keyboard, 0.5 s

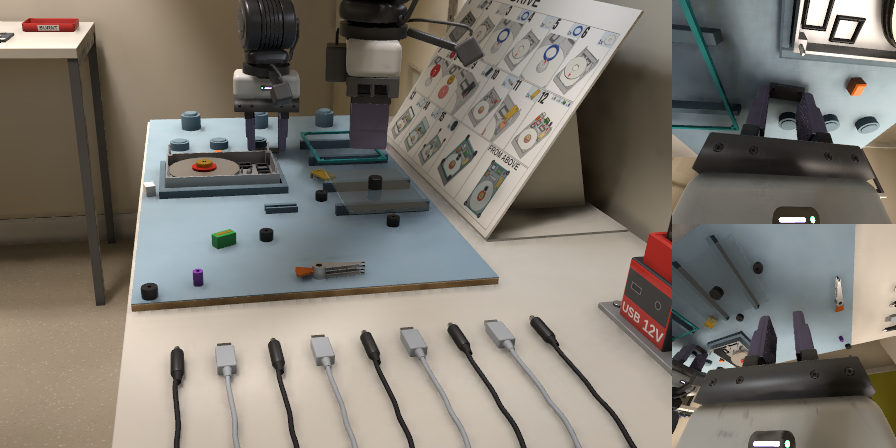R 42 214 742, 0 100 0, 0 0 -100, 24. L -95 316 1036, 0 100 0, -99 0 -11, 35. Base. Camera 347, 1 40 92, 100 -3 0

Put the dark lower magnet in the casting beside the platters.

R> a36 f51 s82 q10 L> a6 r48 s77 q3 x34
